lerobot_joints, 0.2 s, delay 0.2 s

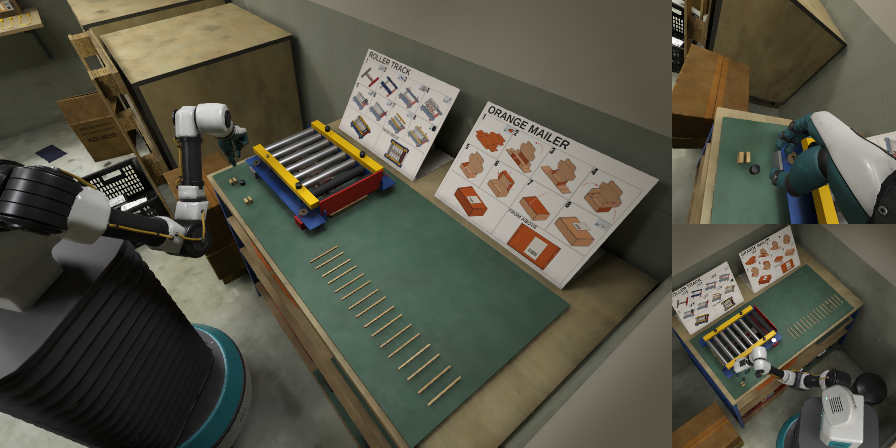R joints 32 12 115 23 -104 -7, 530 -243 116, 0 0 -100, 95 30 0, 28, tips 15 25 124, 24 68 125, 6 68 125, -10 40 66, -22 39 60. Torso joints 271. Base. Camera -274 -800 757, 66 20 -73, 23 -97 -6
{"j1.pos": 31.7, "j2.pos": 11.5, "j3.pos": 115.1, "j4.pos": 22.6, "j5.pos": -103.7, "j6.pos": -6.6, "grip.pos": 29, "thumb_x.pos": 15.2, "thumb_y.pos": 25.5, "thumb_z.pos": 124.1, "index_x.pos": 24.0, "index_y.pos": 68.1, "index_z.pos": 125.3, "middle_x.pos": 6.2, "middle_y.pos": 67.9, "middle_z.pos": 124.9, "ring_x.pos": -10.1, "ring_y.pos": 40.5, "ring_z.pos": 65.9, "little_x.pos": -21.7, "little_y.pos": 39.5, "little_z.pos": 59.5, "t1.pos": 271.5, "forward.pos": 0.0, "left.pos": 0.0, "turn_left.pos": 0.0}

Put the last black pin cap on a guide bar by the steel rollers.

{"j1.pos": 23.8, "j2.pos": 10.2, "j3.pos": 110.2, "j4.pos": 20.2, "j5.pos": -91.6, "j6.pos": -10.5, "grip.pos": 29, "thumb_x.pos": 15.0, "thumb_y.pos": 26.3, "thumb_z.pos": 123.9, "index_x.pos": 24.1, "index_y.pos": 67.6, "index_z.pos": 125.8, "middle_x.pos": 6.2, "middle_y.pos": 68.0, "middle_z.pos": 124.8, "ring_x.pos": -10.2, "ring_y.pos": 40.5, "ring_z.pos": 65.5, "little_x.pos": -21.5, "little_y.pos": 39.5, "little_z.pos": 59.6, "t1.pos": 271.5, "forward.pos": 0.0, "left.pos": 0.0, "turn_left.pos": 0.0}
